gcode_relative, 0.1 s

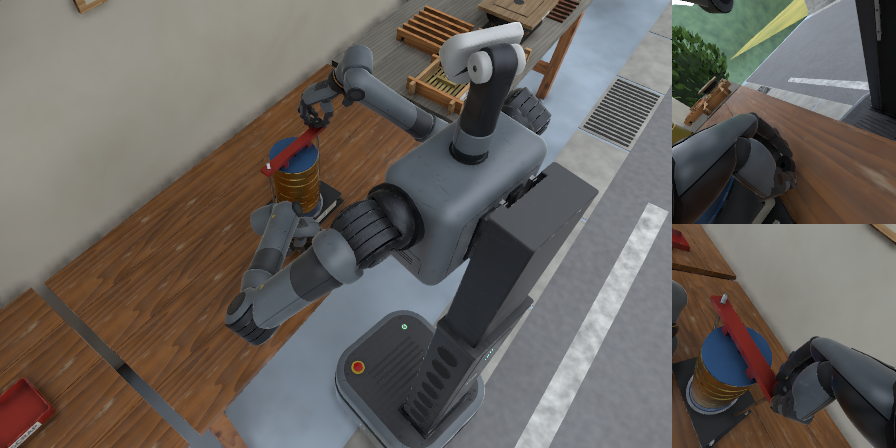R 539 -46 329, 0 -1 -100, 81 59 -1, 20, tips 16 28 123, 25 63 125, 6 65 125, -14 58 121. L 384 120 46, 0 -1 -100, 17 99 -1, 20, tips 16 -28 123, 25 -62 125, 6 -65 125, -14 -58 121. Base. Camera -255 582 1274, 43 -38 -82, -66 -75 0

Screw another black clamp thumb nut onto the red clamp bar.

T1 G91 G1 X0.0 Y0.0 Z0.0 A0.0 B0.0 C0.0 S5.2
T2 G91 G1 X-4.1 Y0.2 Z16.9 A0.0 B0.0 C2.5 S4.9
